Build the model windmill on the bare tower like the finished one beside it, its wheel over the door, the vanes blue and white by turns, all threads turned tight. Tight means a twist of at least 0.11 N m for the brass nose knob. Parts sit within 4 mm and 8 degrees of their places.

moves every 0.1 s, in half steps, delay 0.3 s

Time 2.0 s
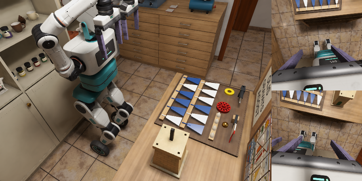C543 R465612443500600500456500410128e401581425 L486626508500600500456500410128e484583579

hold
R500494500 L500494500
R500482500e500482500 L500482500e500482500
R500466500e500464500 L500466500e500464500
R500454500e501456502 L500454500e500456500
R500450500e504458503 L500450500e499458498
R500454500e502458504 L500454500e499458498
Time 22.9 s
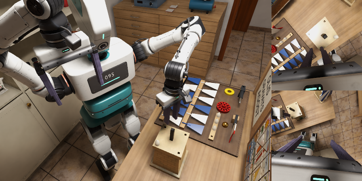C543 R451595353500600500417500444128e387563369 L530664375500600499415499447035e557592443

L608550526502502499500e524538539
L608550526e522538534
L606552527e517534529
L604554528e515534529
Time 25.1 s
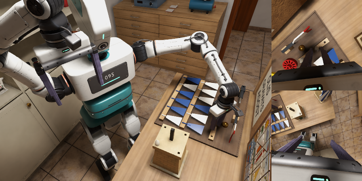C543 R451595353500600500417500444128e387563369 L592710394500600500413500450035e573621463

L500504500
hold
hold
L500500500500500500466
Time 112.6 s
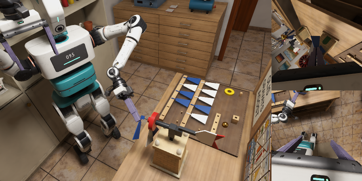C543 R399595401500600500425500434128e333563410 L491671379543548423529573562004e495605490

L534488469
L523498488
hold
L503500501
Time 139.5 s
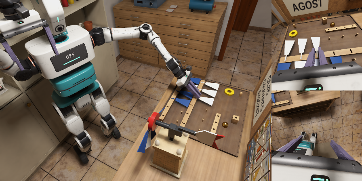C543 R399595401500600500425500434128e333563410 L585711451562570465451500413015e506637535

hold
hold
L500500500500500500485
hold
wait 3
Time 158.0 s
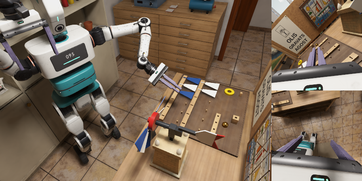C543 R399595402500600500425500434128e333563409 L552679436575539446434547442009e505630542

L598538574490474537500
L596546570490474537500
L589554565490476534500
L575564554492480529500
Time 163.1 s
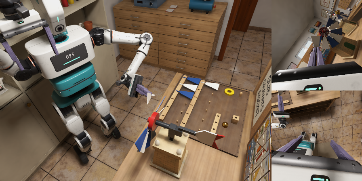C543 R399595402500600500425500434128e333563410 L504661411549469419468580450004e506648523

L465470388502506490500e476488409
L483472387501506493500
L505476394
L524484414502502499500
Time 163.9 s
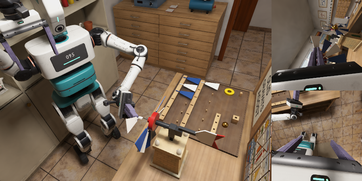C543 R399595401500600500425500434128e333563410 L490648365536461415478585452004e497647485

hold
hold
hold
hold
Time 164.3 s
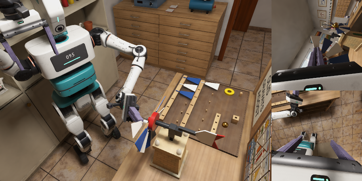C543 R399595402500600500425500434128e333563410 L495647361536462415478585453004e496646484

L504500498502502499500
L507500496
L511500495502502499500
L510500493
L509500495
L509500495
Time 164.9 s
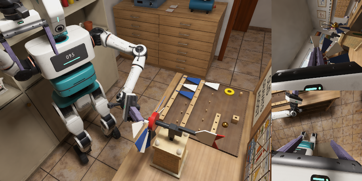C543 R399595401500600500425500434128e333563410 L495647361535462414478586453004e496645484

L511500495502500499500
L510502493504500498500
L508504494509500495500
L504508494520500490500
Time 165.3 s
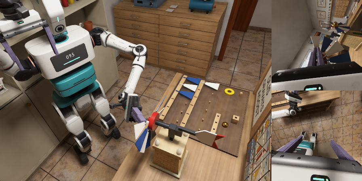C543 R399595401500600500425500434128e333563410 L498647359535463414478586454004e496645484

L504510494528500488500
L502512495528500488500e510460511
L501510497521498489500e505464506
L501506497512500494500
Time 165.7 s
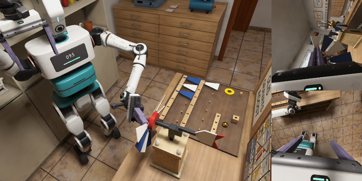C543 R399595401500600500425500434128e333563410 L499648358533468411482590461004e497643485

L502504499504500498500
hold
hold
L502500499
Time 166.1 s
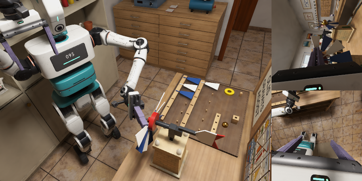C543 R399595401500600500425500434128e333563409 L499650357531481407489597476004e499636487

L502500499500500500510
L502500499500500500506
hold
hold
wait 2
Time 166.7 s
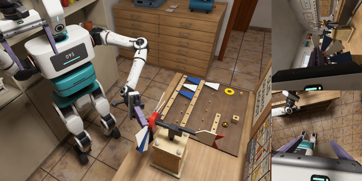C543 R399595402500600500425500434128e333563409 L499650357532481407490597476004e499636487

L495500503
L481500507
L468500516
L461504529500498504500
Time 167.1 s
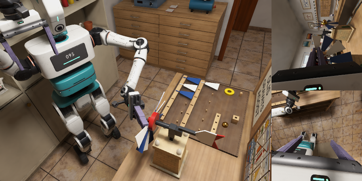C543 R399595401500600500425500434128e333563409 L500650357532481407489597476009e499636487

L467510546497494511500e505502511
L489522571496486522500e512514528
L518530592495480534500e518524545
L543534602492476542500e519526555
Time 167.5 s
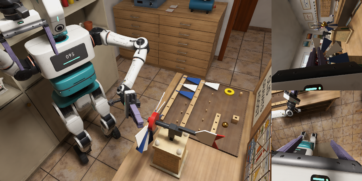C543 R399595401500600500425500434128e333563409 L494651361533481407488596476009e499636488

L560538604491472545500e518528562
L570536601492472547500e517520568
L575538599492472547500e515516573
L579536597492472547500e510510573
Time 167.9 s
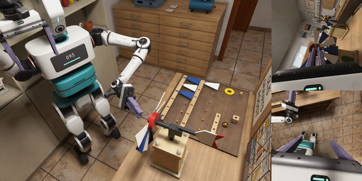C543 R399595402500600500425500434128e334563410 L496657380549488414469590470009e503640497

L577538598492472547500e509498574
L576536596491472545500
L577536593491472545500
L575538594494472546500
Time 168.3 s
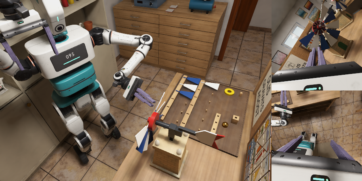C543 R399595401500600500425500434128e333563409 L512665402567504426448573457009e506644513

L575538594494472546500e493480582
L572540593493474544500e487474581
L570542594493474544500
L568544593493474544500
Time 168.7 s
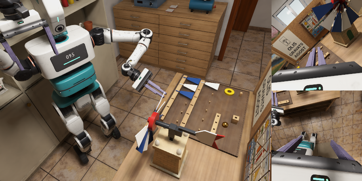C543 R399595401500600500425500434128e333563410 L529673423576526441437549440009e506643531

L565548593494474541500
L560554591494476541500
L552562585495478538500
L542570573496482531500
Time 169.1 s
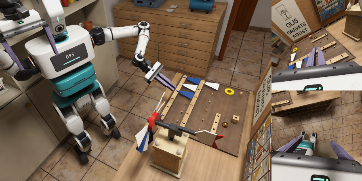C543 R399595402500600500425500434128e333563410 L545683444574549454438524425009e503638549

L530572554496486522500
L515562530499492512500
L505544511500498504500
L501520502
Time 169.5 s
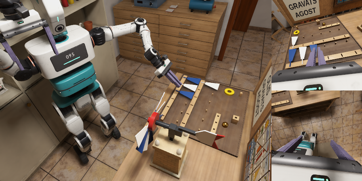C543 R399595402500600500425500434128e333563410 L557696463564567463447504415009e498637560

hold
hold
hold
hold
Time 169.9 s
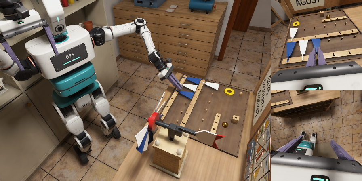C543 R399595401500600500425500434128e333563410 L559706467561571464450500413009e497638560

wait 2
L499512498500498500506
L496522497
L497526499
L498522501
L498512501
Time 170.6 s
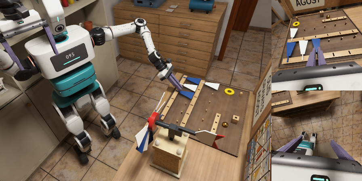C543 R399595402500600500425500434128e333563410 L559707467561570465450500413009e498638560

hold
L500500500
hold
hold
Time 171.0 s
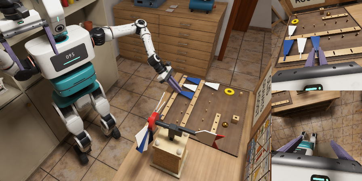C543 R399595402500600500425500434128e333563410 L558711467562570465451500413015e498639559

hold
L500500500501500502485
hold
hold
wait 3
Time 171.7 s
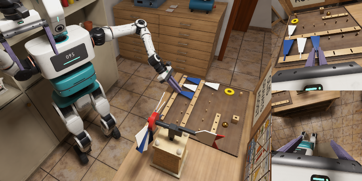C543 R399595401500600500425500434128e333563410 L558711467561571465451500413005e498639559

L499490498
L499474498
L496458497499500498500
L491448496500502496500
L476444483500504487500
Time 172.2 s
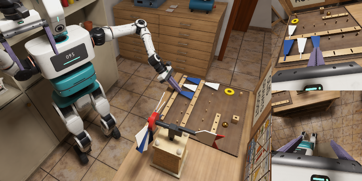C543 R399595402500600500425500434128e333563410 L558711467561571465451500413004e498639559

L447446462498508474500
L425450446496512462500e511504481
L415458434494516454500
L410460425495518451500
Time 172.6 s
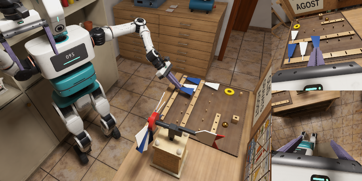C543 R399595402500600500425500434128e333563410 L555700465564568464449502414004e497637561

L408464421495516451500
L411462417493516452500e525550400
L414460414493518452500e516550391
L416454410495518451500e508546388
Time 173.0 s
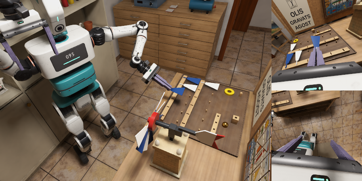C543 R399595402500600500425500434128e333563410 L537690451578543454443518420004e501641552

L420452408495516451500e497546387
L425450406494516454500e491534395
L429448404495516455500e485522400
L433444399495516455500e483508405
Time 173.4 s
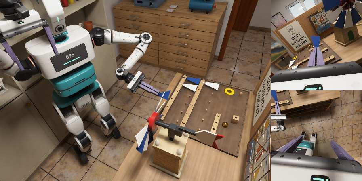C543 R399595401500600500425500434128e333563410 L517681432581511443443536426004e505652529

L438444399496516457500e480498412
L445444396497516459500e480488421
L453440394496514462500e478482426
L463440393498514465500e478474430
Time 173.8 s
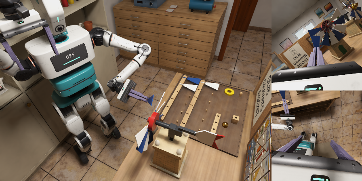C543 R399595402500600500425500434128e333563410 L501669410573480434450552430004e502658506

L474442392499514467500e477472438
L491446395499512471500e476474445
L510452401499510476500e477472451
L527466421501506484500e483478466
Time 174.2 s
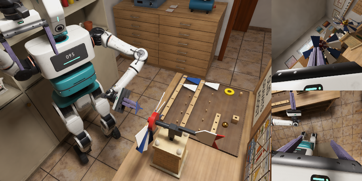C543 R399595401500600500425500434128e333563410 L490656387556458428461563433004e497654488

L538482451e492488484
L533494477500502500500e497494495
L519500493
hold
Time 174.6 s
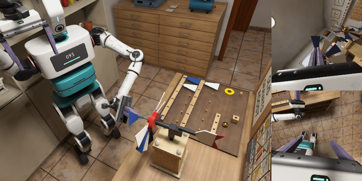C543 R399595401500600500425500434128e333563410 L491646366542447426470569434004e491649477

L503502501
hold
L504502500503500501500
L508502498
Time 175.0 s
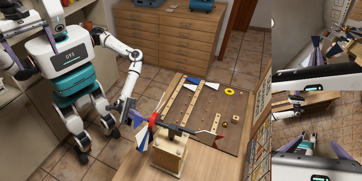C543 R399595401500600500425500434128e333563410 L495645363541447426469569434004e491648477

L510500497503502501500
L510500497
L511500495502500499500
L511500495
L511500495502500499500
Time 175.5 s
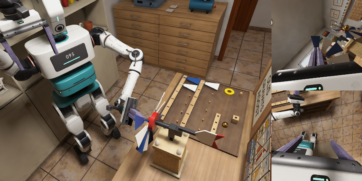C543 R399595401500600500425500434128e333563409 L496645362541449424468570436004e491648477

L511500495502500499500
L508500494504500498500
L505504493512500494500
L504508491523500488500
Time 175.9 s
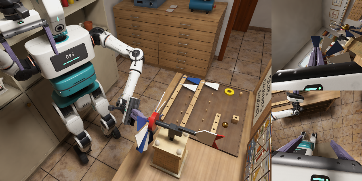C543 R399595401500600500425500434128e333563409 L499645361541449424469571437004e492647477

L500510491529500485500e518462518
L499512494528500488500e515462512
L500508496518500491500
L501504497507500496500
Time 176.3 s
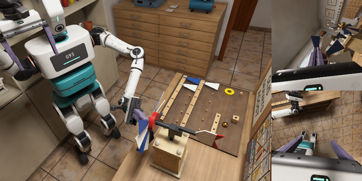C543 R399595401500600500425500434128e333563409 L500646359538455419473578444004e494644479

hold
hold
L502500499500500500510
L502500499500500500506
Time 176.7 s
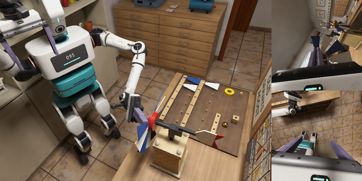C543 R399595402500600500425500434128e334564410 L500647358535464414478587455004e496639481

hold
hold
hold
hold
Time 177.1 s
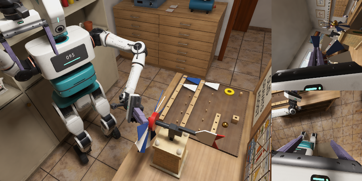C543 R399595402500600500425500434128e334564410 L500647358535464414478587455004e496639481

hold
hold
hold
hold
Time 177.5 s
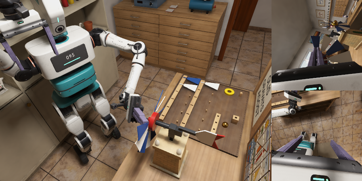C543 R399595402500600500425500434128e334564410 L500647358535464414478587455004e496639481

L494500501
L481500507
L469502518
L465504533500498504500
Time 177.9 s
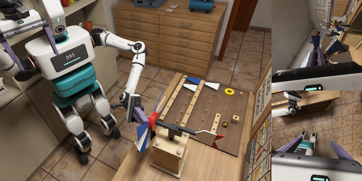C543 R399595401500600500425500434128e334564410 L500647358536464414478587455009e496639481

L475512548499494512500
L501522572497490521500e517508534
L528532591498486530500e524510551
L551536600498482537500e527516567
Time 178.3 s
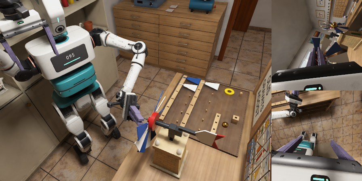C543 R399595401500600500425500434128e334564410 L494648363536465414477586455009e497639483

L565540601498480539500e526516574
L571538601498480539500e525508579
L575538599498482539500e520504584
L578538600498480539500e517502590
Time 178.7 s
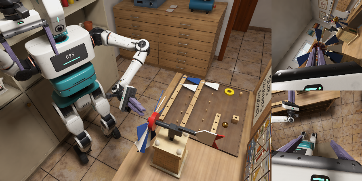C543 R399595401500600500425500434128e333563410 L499654381552474418464580452009e502642494

L577538598498480539500e511496588
L576538596498480539500e507488589
L574536597498480539500e501486594
L572536598499480538500e494484599
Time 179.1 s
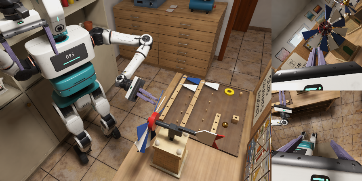C543 R399595401500600500425500434128e333563409 L515663404568492427449566445009e506643513

L572536598500482540500e485480595
L572536598499482541500e479476596
L570538599499480538500
L568538598499480538500
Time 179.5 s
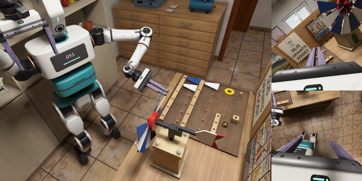C543 R399595402500600500425500434128e333563410 L532671425578513438440548436009e506640534

L566538599499482538500
L562542601499482538500
L560544600499482538500
L557548599499482538500
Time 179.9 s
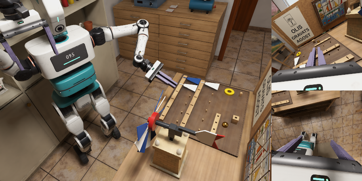C543 R399595401500600500425500434128e333563410 L547679447578537449439528426009e501636554

L552554593498482537500
L543566579500484531500
L531570561500488522500
L515560535500494513500
